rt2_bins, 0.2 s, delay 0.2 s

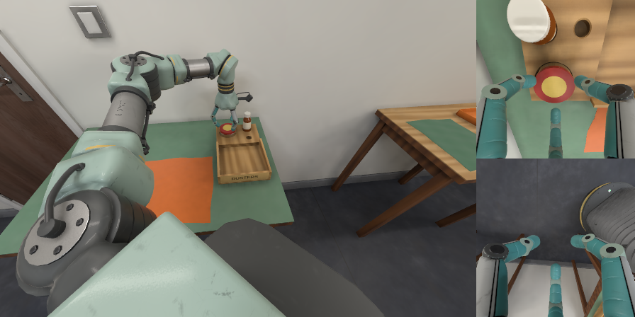R 347 -420 215, 0 0 -100, -33 94 0, 54, tips 0 -35 146, 30 17 147, -30 17 147. L 551 457 80, 0 1 -100, -29 -96 -1, 66, tips 0 40 146, 35 -21 146, -36 -21 147. Base. Head 37 47. Camera 88 48 519, 54 41 -73, 60 -80 0

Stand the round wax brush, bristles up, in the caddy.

0 128 128 128 128 128 128 159 128 128 128 128 128 128 128 128 128 128 128 129 128 128 128 174 128 129 128 129 127 128 127 127 128 128 128 128 128 128
